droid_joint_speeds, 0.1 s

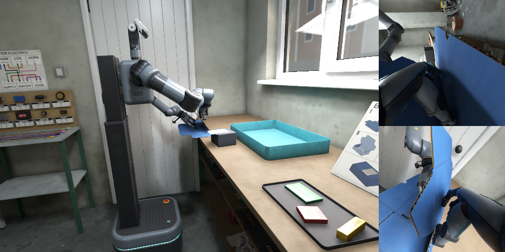R joints 47 36 -62 109 69 -54 -15, 463 89 888, -1 8 -100, 6 99 8, 28, tips 17 15 108, 27 76 109, 6 44 75, -13 40 67. L joints -16 70 -40 123 29 6 -55, 428 202 817, 82 -11 -56, 8 99 -8, 72, tips 16 14 121, 29 -107 123, 6 -44 75, -13 -40 67. Torso joints 679. Base. Camera 125 -1328 1192, 16 96 -23, 98 -18 -6

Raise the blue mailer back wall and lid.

[0.34, -0.87, -0.10, -1.31, 0.50, -0.08, -0.33, 0.70, 0.000, 0.000, 0.000, 0.000, 0.000, 0.000, 0.000, 0.000, 0.000, 0.000, 0.000, 0.000, 0.00, 0.00, 0.00, 0.00, 0.00, 0.01, 0.00, 0.40, 0.000, 0.000, 0.000, 0.000, 0.000, 0.000, 0.000, 0.000, 0.000, 0.000, 0.000, 0.000, 0.000, 0.000, 0.000, 0.00]
